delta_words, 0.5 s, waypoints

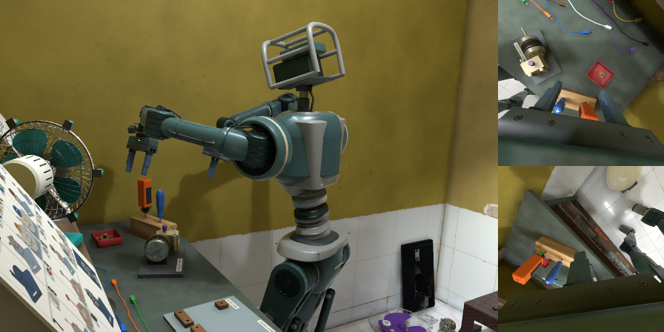R -144 367 1685, -28 95 -12, 96 27 -6, 0. L -395 322 1520, -18 94 -29, -84 1 55, 70. Base. Camera 1440, 1 19 98, 100 -3 0

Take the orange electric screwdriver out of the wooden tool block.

R tipaway 0 L right 0 tipaway 0 B505503459
